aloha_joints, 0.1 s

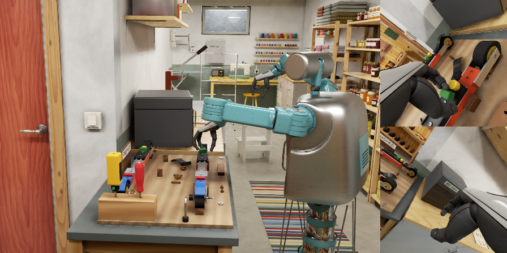R joints 121 75 -76 119 89 -78 31, 457 -307 1219, 17 4 -98, 95 26 18, 21, tips 15 22 125, 15 72 126, 6 44 74. L joints 106 31 -101 112 56 -88 97, 519 125 1006, 2 6 -100, -97 -24 -4, 41, tips 16 -17 125, 22 -64 122, 6 -81 126. Torso joints 302. Base. Camera -409 1676 1495, 54 -82 -21, -84 -55 1
[1.858, 0.536, -1.770, 1.958, 0.978, -1.531, 1.695, 0.42, 0.016, -0.017, 0.125, 0.022, -0.064, 0.122, 0.006, -0.081, 0.126, 2.116, 1.317, -1.335, 2.070, 1.561, -1.362, 0.544, 0.22, 0.015, 0.022, 0.125, 0.015, 0.072, 0.126, 0.006, 0.044, 0.074, 0.302, 0.000, 0.000, 0.000]

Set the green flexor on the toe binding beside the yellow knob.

[1.855, 0.533, -1.772, 1.953, 0.973, -1.527, 1.698, 0.58, 0.015, -0.016, 0.125, 0.025, -0.094, 0.125, 0.006, -0.078, 0.125, 2.119, 1.320, -1.332, 2.074, 1.563, -1.365, 0.546, 0.22, 0.016, 0.021, 0.125, 0.015, 0.072, 0.126, 0.006, 0.044, 0.074, 0.302, 0.000, 0.000, 0.000]
